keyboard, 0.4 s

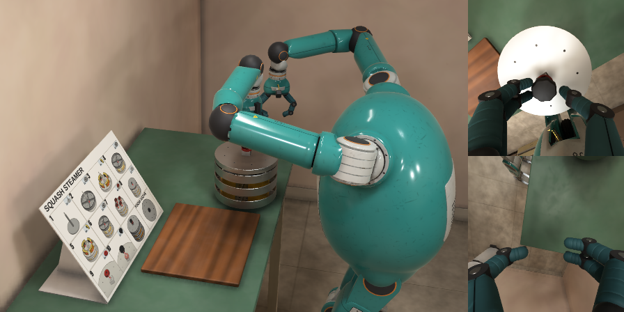R 160 944 1960, 0 100 0, -100 0 -8, 50, tips 0 -34 131, 12 33 132, -12 33 132. L 58 892 1692, -1 100 0, 75 0 66, 41, tips 0 30 146, 12 -28 146, -12 -28 147. Base. Camera 1097, 1 49 87, 100 -2 0

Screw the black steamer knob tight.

L> r1 q46 x1
